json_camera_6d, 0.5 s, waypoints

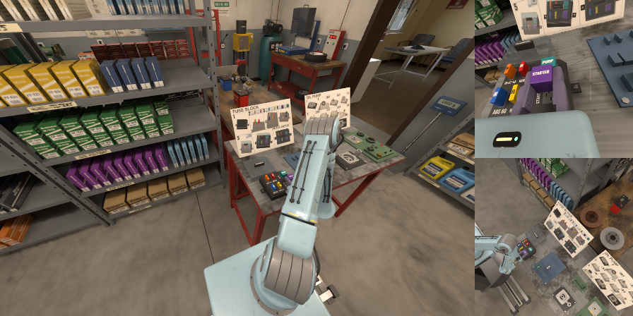R 277 96 797, -38 -56 73, 92 -26 28, 27. Base. Camera 1582, 0 -72 -69
{"arm": {"position": [0.277, 0.096, 0.797], "rotation": [-0.037, -0.782, -0.622, 0.925, -0.262, 0.275], "gripper": 0.027}, "base": [0.000, 0.000, 0.000]}

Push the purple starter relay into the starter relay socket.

{"arm": {"position": [0.278, 0.114, 0.809], "rotation": [-0.036, -0.783, -0.621, 0.925, -0.262, 0.276], "gripper": 0.000}, "base": [0.000, 0.000, 0.000]}
